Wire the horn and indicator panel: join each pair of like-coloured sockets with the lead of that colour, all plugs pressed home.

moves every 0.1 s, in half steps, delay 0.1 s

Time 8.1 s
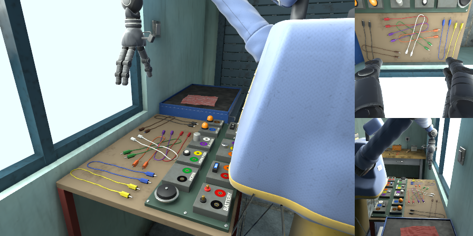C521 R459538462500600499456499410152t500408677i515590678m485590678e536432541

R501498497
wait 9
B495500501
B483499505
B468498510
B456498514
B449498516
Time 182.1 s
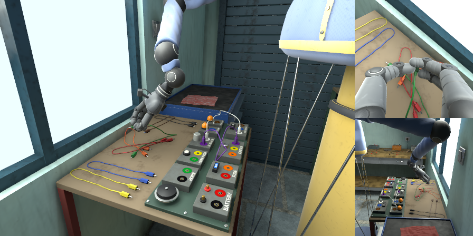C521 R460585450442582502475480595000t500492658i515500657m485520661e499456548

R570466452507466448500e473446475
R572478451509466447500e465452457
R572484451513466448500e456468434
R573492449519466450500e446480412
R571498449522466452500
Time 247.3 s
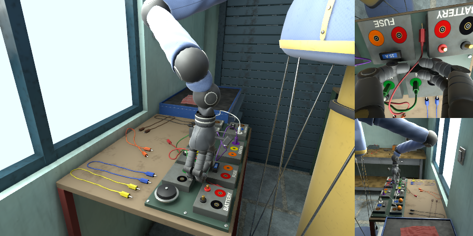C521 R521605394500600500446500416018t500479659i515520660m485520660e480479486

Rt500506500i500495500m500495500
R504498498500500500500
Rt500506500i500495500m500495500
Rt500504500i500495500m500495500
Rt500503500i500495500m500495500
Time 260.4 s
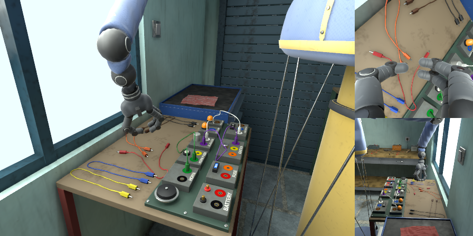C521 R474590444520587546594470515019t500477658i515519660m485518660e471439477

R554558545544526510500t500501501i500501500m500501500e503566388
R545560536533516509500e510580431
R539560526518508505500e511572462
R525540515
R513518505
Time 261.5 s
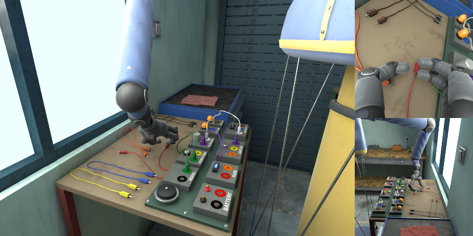C521 R486607455524572565597475491018t500479658i515519660m485519660e473455460

hold
R510500498503500501500
R516502497
R514504498
R507506501500502500500
R506510504
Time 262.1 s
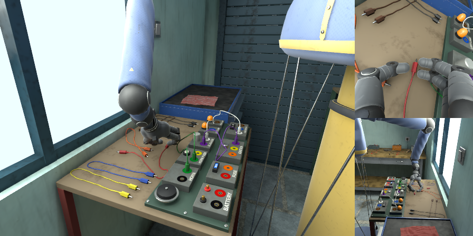C521 R489608455524572566597476491018t500479658i515519660m485519660e473457460

R507514501
R506512499
R506510499
R504504500
hold
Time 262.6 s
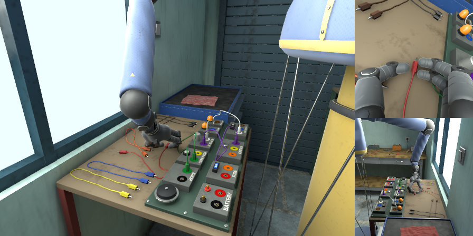C521 R490612456525571565597476490018t500479658i515519660m485519660e474460460

hold
Rt500505500i500496500m500496500
hold
Ri500496500m500495500
Rt500503500i500496500
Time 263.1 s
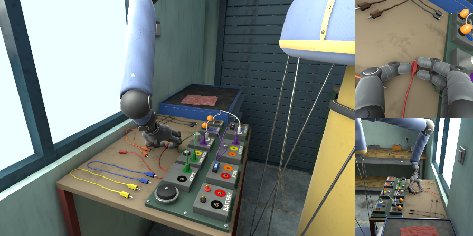C521 R490612456524572565597476490011t500483658i515516660m485518660e474460460

Rt500503500i500496500m500495500
Rt500503500i500496500
Rt500503500i500496500m500495500
Rt500504500i500496500m500495500
Ri500495500
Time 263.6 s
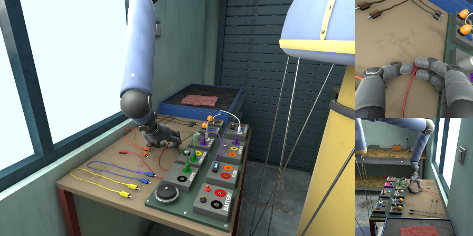C521 R490612456525572565596475491003t500487659i515510660m485516660e474460460

Rt500499500i500495500m500499500
Ri500495500
Rt500500499i500499500
Rt500509495i500496497m500493497
Rt500516490i500490493m500486494
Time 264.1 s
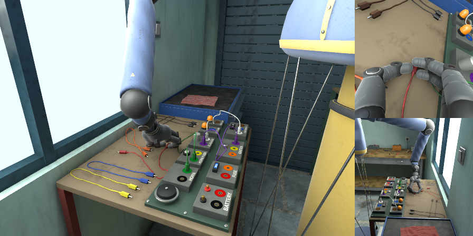C521 R490612456525572565596475491001t500487659i515505660m485517660e474460460

Rt500521485i500486490m500481490
Ri500488492
Rt500520485m500479489
hold
Rt500520486i500490493
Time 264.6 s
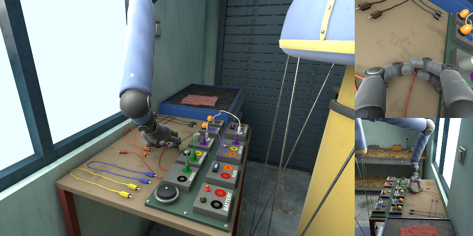C521 R489612456525572565596476490000t500490658i515500656m485518661e474460460

R506494499
R505478497
R509452487496500502500t500519487i500490494
R518424467487504501500t500516489i500492495m500481490
R527418454472508502500t500512492i500495497m500483492e487406561
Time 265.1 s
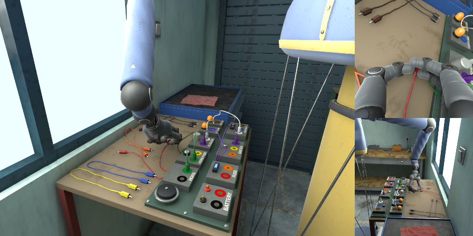C521 R491602452525575562597476491000t500491658i515500657m485519662e472451465

R535430446459512501500m500484492e493404600
R538444440451516503500t500515490i500493496m500482491
R539458436445518506500t500517488i500491494m500480490
R540466433443518506500t500519486i500489493m500478488
R543472427442518507500t500520485i500489492m500477487
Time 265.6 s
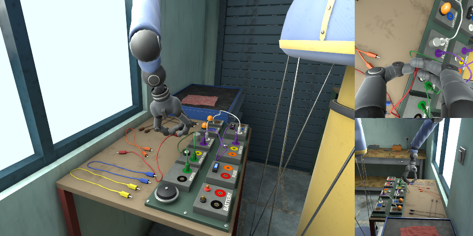C521 R501589435525595519597476489000t500491658i515500657m485519662e475435500

R546476419441520510500i500488492m500476487e550524655
R550482413441522514500e556542639
R553486409443522520500
R556492406447522524500
R555496404453522526500e555602576
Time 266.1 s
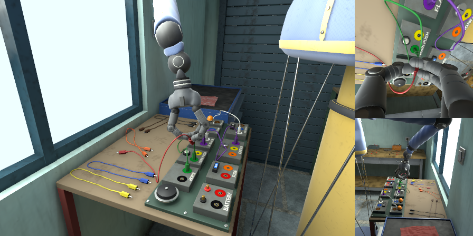C521 R514584410508594467597485481000t500491658i515499657m485519662e487448531

R550502413462520528500e545604545
R544506420471520529500e540612525
R542508428477518526500e542616516
R537510441482516524500e543610507
R530512451488514521500
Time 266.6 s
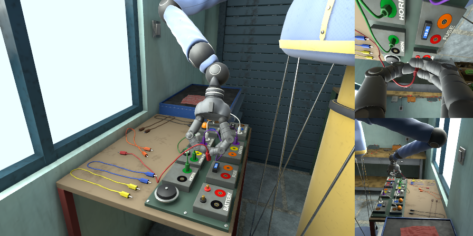C521 R525586389480582446594502467000t500491658i515499657m485519662e495476533

R529514453490512522500
R528516452490512522500e552616489
R527528450491510519500e551616472
R527542450495510518500e548616451
R523538463497508512500e545594459
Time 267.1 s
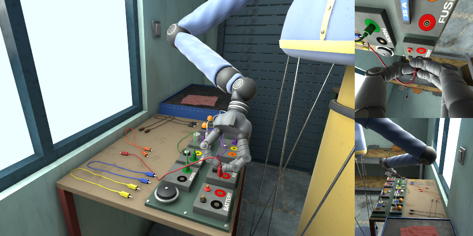C521 R532592376461574444589515458000t500491658i515499657m485519662e506505523

R511526482e538556491
R504514494t500519486i500490493m500477487e525528506
R504506500499500503500t500517488i500491494m500479489e512512508
R504502498499500503500t500514491i500494496m500481491e506504504
Rt500511493i500496498m500484493
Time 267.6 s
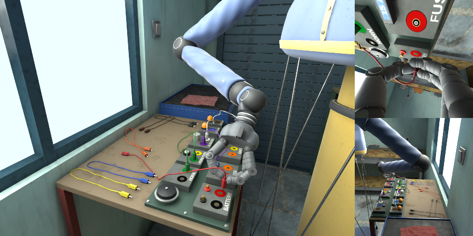C521 R533596374458572444588517456000t500491659i515499657m485518662e511513522

R503500497t500510493i500497498m500486493
hold
hold
hold
R500500500496502500500e512504516
R497502503489506501500e535520532
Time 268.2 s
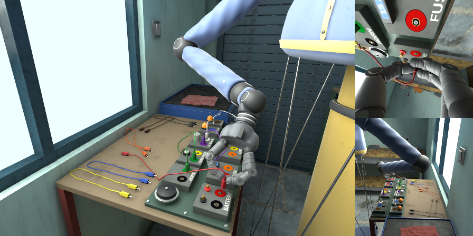C521 R533596374458572444588517456000t500490659i515500658m485518662e512514522

R496502506486508502500t500512492i500496497m500485493e550530541
R495504504490506502500i500495496m500485492e541524532
R498508501t500514490i500493495m500483491
R501508497498500501500t500513491i500494496m500484492
R501504497t500511493i500496498m500486493
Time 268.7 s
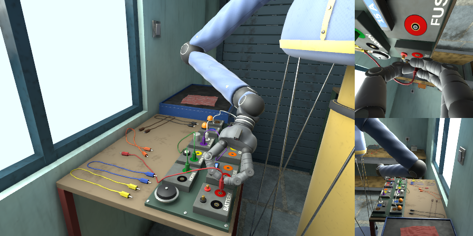C521 R532598375456567441586513451000t500491659i515500658m485518662e520520528

R502502499
R502502499
R502502499
R502502499t500511492i500496497
R502498499t500514491i500494496m500484492
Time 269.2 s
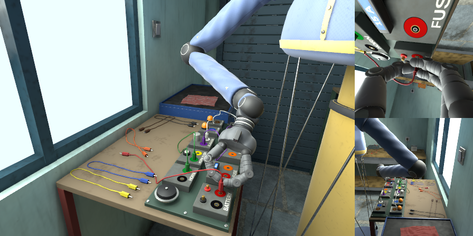C521 R532599375456567440586513451000t500490659i515500658m485518662e521520528

Rt500516488i500492494m500482490
hold
Rm500481490
hold
hold
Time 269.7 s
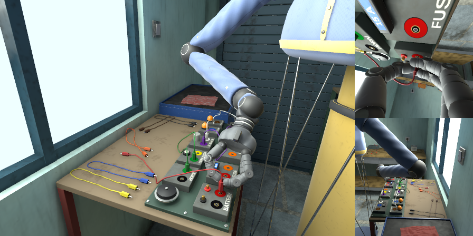C521 R532599375456567440586513451000t500491659i515500658m485518662e521520528

Rt500516489
Rt500512491i500495497m500484492
R503500497t500511493i500496498m500486493
hold
Rt500512492i500495497m500485493
R504502498t500514490i500494495m500483491
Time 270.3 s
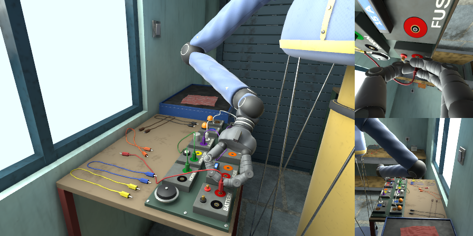C521 R532599375456567440586513451000t500491659i515500658m485518662e521520528

Rt500516488i500492494m500481490
Rt500518487i500490494m500480489
R502504499t500520485i500489492m500478487
Rt500522483i500488491m500476486
R504498498
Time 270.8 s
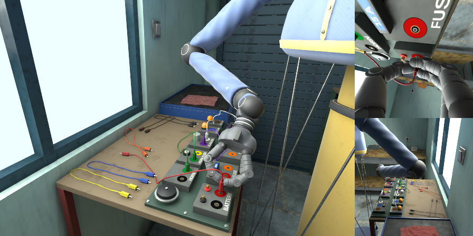C521 R532599375456566440586513451000t500491659i515499658m485518662e521520528

hold
hold
hold
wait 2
Rt500520485i500489492m500477487
R501498497500502500500t500517488i500492494m500480489
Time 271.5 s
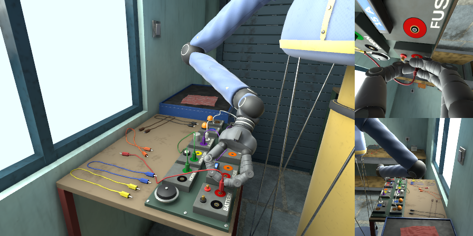C521 R532599375456567440586513451000t500491659i515499658m485518662e521520528

R501496497t500514490i500495496m500482491
R503496501t500510493i500497498m500485493
R503498503
R503502501
hold
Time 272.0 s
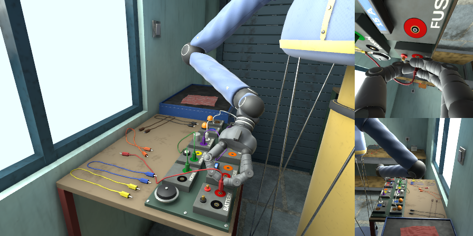C521 R532599375455567440586513450000t500491659i515500658m485518662e521520528

hold
R504500498
hold
R502500499
R501502497m500486493
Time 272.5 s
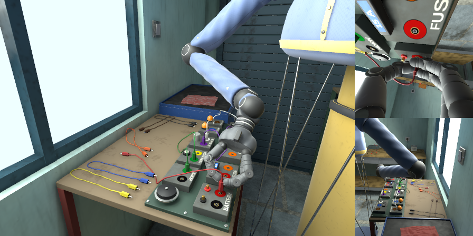C521 R532599375455567440586513450000t500491659i515500658m485518662e522521528

Rt500512492i500495497m500485493
R504502498m500485492
Rt500514490i500494496m500483491
R504502498t500516488i500492494m500481490
R503504497t500518487i500491494m500480489
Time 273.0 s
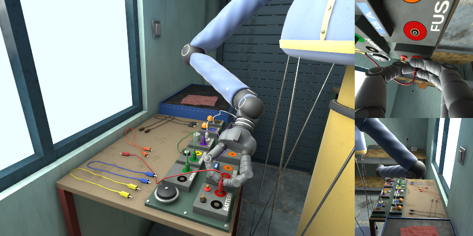C521 R532599375455567440586513450000t500491659i515500658m485518662e522521528

Rt500520485i500489492m500478487
Rt500521483i500488491m500476486
hold
hold
hold
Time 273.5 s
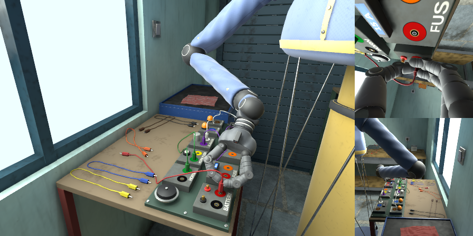C521 R532600375455567440586513450000t500491659i515499657m485518662e522521528

hold
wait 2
R504500498
R504502498502498499500
R502504499504498498500
R502506499
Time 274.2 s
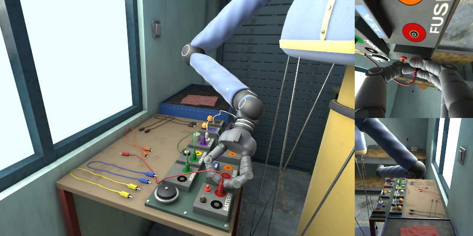C521 R532600375456567441586513451000t500491659i515499657m485518662e521520528

R504504498504500498500
R504506498
R503506497505500497500
R504508498505500496500
R502508499505500496500
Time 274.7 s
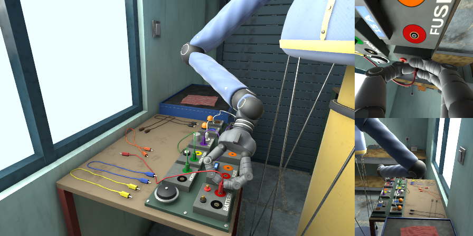C521 R532601375457570443586513451000t500491659i515499657m485518662e520519528

R502510499507500497500
R504512498507500497500
R503510497
hold
hold
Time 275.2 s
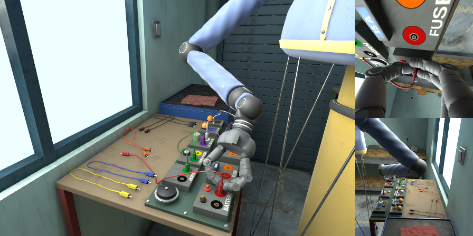C521 R532602376459573445586512451000t500491659i515499657m485518662e519518527

R502502499t500511492i500494496m500487494
R503500501t500501500i500499500m500499500
R502498499t500498500i500501500m500501500
R504496498502500499500t500497499i500503499m500503500
R504494494506498493500t500496499i500504499m500504500
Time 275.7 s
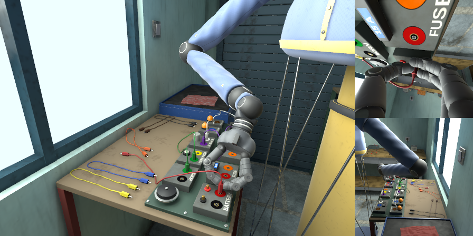C521 R532602376459573445587512452000t500489660i515499658m485518662e519518527

R504492494510498489500t500492500i500513501m500507499
R504492494512500488500t500491501i500517502m500505499e473476490
R503492497513500490500t500494500i500514502m500501499e470476483
R502492495515500489500i500508502m500496499e472484478
R500492496514500487500i500504501m500495499e477490473
